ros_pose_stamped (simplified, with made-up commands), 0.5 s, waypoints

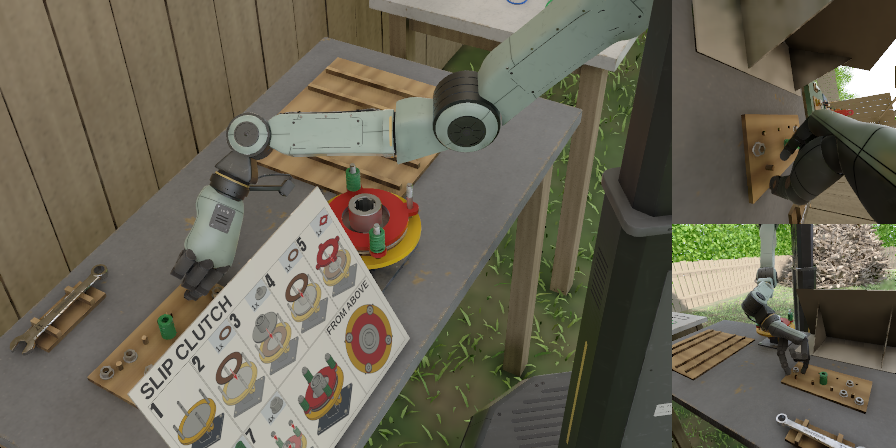R 87 734 44, 6 57 -82, -99 11 0, 16, tips 19 32 149, 20 81 150, 8 52 90, -13 49 80. Base. Camera -979 540 1149, 72 -3 -69, -11 -99 -6
pose: {position: {x: 0.0870, y: 0.7341, z: 0.0436}, orientation: {x: -0.636, y: 0.710, z: 0.201, w: 0.224}}
gripper: {position: 0.0156}
thumb: {thumb_x: 0.0194, thumb_y: 0.0318, thumb_z: 0.1485}
index: {index_x: 0.0205, index_y: 0.0806, index_z: 0.1498}
middle: {middle_x: 0.0082, middle_y: 0.0523, middle_z: 0.0895}
ring: {ring_x: -0.0133, ring_y: 0.0485, ring_z: 0.0798}
base: {forward: 0.0000, left: 0.0000, turn_left: 0.000}

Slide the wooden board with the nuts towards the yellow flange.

pose: {position: {x: 0.0864, y: 0.7351, z: 0.0261}, orientation: {x: -0.636, y: 0.710, z: 0.201, w: 0.224}}
gripper: {position: 0.0087}
thumb: {thumb_x: 0.0194, thumb_y: 0.0368, thumb_z: 0.1485}
index: {index_x: 0.0205, index_y: 0.0766, index_z: 0.1498}
middle: {middle_x: 0.0081, middle_y: 0.0522, middle_z: 0.0901}
ring: {ring_x: -0.0133, ring_y: 0.0485, ring_z: 0.0799}
